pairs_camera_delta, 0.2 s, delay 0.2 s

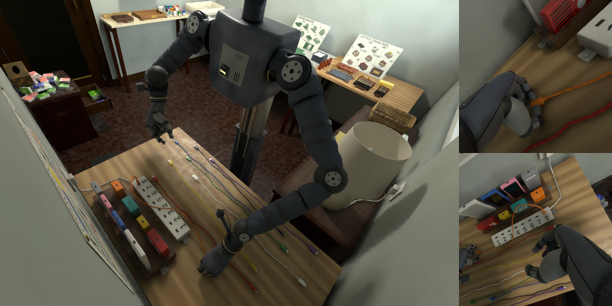R -238 -56 820, 54 83 13, -80 47 37, 15, tips 15 26 125, 15 67 126, 6 44 74, -10 40 66, -22 39 60. L -69 411 793, -12 69 72, 79 -37 49, 2, tips 18 -34 105, 18 -58 107, 7 -43 72, -10 -40 63, -21 -39 57. Base. Camera 856, 12 -68 -72

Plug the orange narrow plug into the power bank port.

R: position x=+0 y=+0 z=+0 grip=-1 thumb thumb_x=+0 thumb_y=+0 thumb_z=+0 index index_x=+0 index_y=+0 index_z=+0 middle middle_x=+0 middle_y=+0 middle_z=+0 ring ring_x=+0 ring_y=+0 ring_z=+0 little little_x=+0 little_y=+0 little_z=+0 | L: position x=+0 y=-5 z=-4 grip=-2 thumb thumb_x=+0 thumb_y=-6 thumb_z=-2 index index_x=+1 index_y=+7 index_z=-2 middle middle_x=+0 middle_y=+0 middle_z=-5 ring ring_x=+0 ring_y=-1 ring_z=-5 little little_x=+1 little_y=-1 little_z=-3 | base forward=+0 left=+0 turn_left=+0.0
